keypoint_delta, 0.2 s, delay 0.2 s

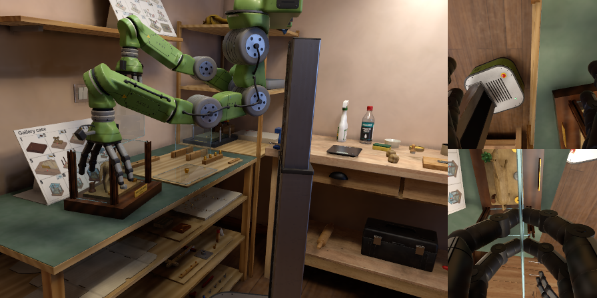R -345 142 1338, -3 99 -10, 96 0 -27, 0, tips 18 -7 145, 18 6 146, -18 6 146, -18 -7 146. L -316 311 968, 0 100 0, -87 0 49, 126, tips 18 74 147, 18 -74 147, -18 -74 147, -18 74 147. Base. Camera 1356, 1 23 97, 100 -4 0

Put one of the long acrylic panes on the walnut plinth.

R513506478497499499506499496t500520488i500471482m500470481r500530481 L500500501 B500500500
